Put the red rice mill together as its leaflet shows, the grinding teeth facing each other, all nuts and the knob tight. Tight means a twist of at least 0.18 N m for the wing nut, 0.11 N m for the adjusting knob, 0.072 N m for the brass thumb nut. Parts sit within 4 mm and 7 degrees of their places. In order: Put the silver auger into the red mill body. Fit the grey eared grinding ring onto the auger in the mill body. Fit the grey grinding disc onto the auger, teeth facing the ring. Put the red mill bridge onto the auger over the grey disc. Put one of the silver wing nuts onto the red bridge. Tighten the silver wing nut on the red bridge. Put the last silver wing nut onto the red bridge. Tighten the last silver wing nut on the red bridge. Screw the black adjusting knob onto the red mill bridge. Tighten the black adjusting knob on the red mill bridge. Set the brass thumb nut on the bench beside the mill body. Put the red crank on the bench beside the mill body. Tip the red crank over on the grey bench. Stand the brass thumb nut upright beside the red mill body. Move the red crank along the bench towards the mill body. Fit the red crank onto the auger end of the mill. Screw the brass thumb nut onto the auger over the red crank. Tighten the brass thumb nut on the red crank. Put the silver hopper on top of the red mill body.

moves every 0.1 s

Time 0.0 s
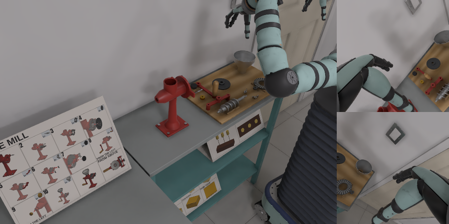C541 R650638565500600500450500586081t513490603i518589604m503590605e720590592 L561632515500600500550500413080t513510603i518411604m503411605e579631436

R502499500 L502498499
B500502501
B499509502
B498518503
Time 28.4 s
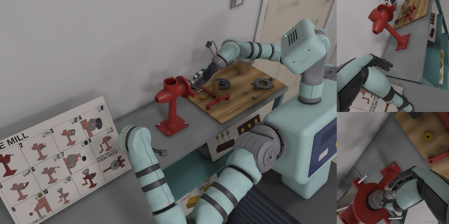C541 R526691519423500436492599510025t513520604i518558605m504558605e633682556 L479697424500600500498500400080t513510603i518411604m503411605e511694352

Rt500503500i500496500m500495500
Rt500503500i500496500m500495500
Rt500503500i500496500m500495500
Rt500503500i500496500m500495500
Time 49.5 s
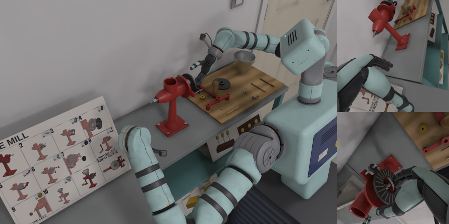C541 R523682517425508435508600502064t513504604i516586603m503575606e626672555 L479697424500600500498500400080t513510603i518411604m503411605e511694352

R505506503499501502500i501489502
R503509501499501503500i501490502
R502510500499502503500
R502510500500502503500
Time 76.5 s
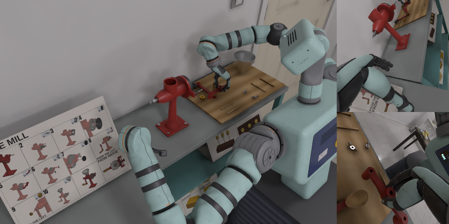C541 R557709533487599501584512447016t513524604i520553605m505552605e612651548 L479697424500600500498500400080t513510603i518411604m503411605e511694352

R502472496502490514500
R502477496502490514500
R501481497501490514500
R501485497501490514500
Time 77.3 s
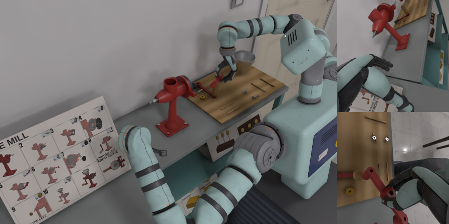C541 R554694530445584495582552475016t513524604i520552605m505552605e628646553 L479697424500600500498500400080t513510603i518411604m503411605e511694352

R497494499502490514500
R497495499502489514500
R497496499502490514500
R496497500502490515500
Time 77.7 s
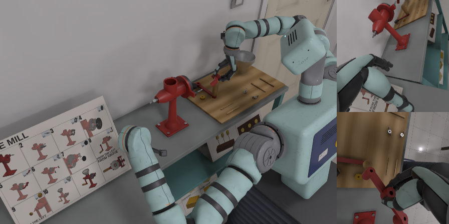C541 R552692530430571488572569490016t513524604i520552605m505552605e634648555 L479697424500600500498500400080t513510603i518411604m503411605e511694352

R495498500502490515500
R494498499502490514500
R493498499502489514500
R493498499502489515500
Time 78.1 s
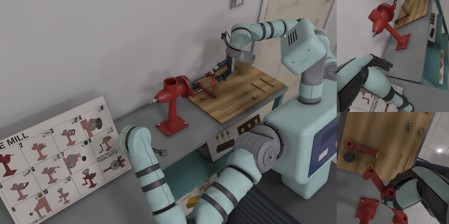C541 R548692529419555478555583503016t513524604i520552605m505552605e639653557 L479697424500600500498500400080t513510603i518411604m503411605e511694352

R493498499502490515500
R492498499502490515500
R492499499502490514500
R491499498502490514500
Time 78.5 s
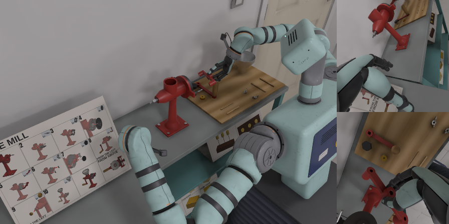C541 R543691528414537466535593513016t513524604i520552605m505552605e643659558 L479697424500600500498500400080t513510603i518411604m503411605e511694352

R490499497502490515500
R490499497502490515500
R490499496502489515500
R489499495502489515500
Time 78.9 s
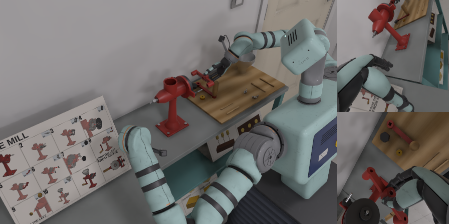C541 R539691527413521455514597519016t513524604i520552605m505552605e644666559 L479697424500600500498500400080t513510603i518411604m503411605e511694352

R488500494502490514500
R488500493502490514500
R490500493502491513500
R493499495501494510500
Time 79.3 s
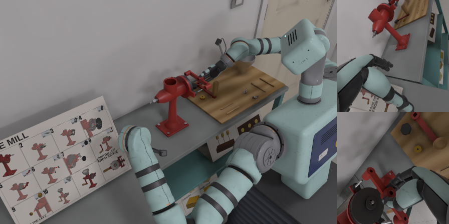C541 R533691524419505442490597523016t513524604i520552605m505552605e642674559 L479697424500600500498500400080t513510603i518411604m503411605e511694352

R496498496501496506500
hold
hold
hold
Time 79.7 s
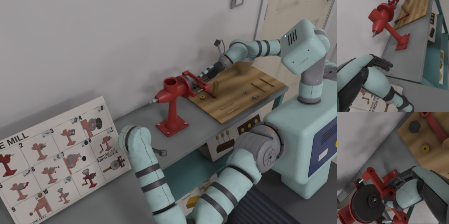C541 R531690522422500438482596523016t513524604i520552605m505552605e642676558 L479697424500600500498500400080t513510603i518411604m503411605e511694352

R501498498498503498500
R500498497497505496500
R499498497498503497500
R499498497499501499500
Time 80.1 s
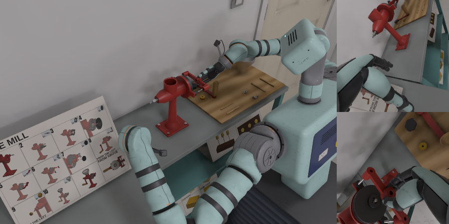C541 R530691522419502441487597521016t513524604i520552605m505552605e640675558 L479697424500600500498500400080t513510603i518411604m503411605e511694352

hold
R502498499500500500500
R502498500
hold
hold
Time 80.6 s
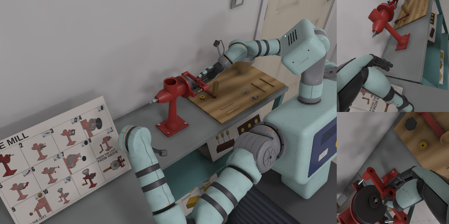C541 R530691521419502441487597521016t513524604i520552605m505552605e640675558 L479697424500600500498500400080t513510603i518411604m503411605e511694352

R499498498
R498498497
R497498497
R497498496t503519494
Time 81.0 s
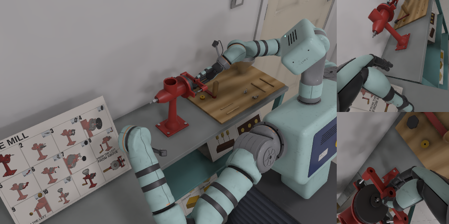C541 R528690520419502441487597521016t513524604i520552605m505552605e638675558 L479697424500600500498500400080t513510603i518411604m503411605e511694352

R498498496
R498498496
R497498497
R497498497
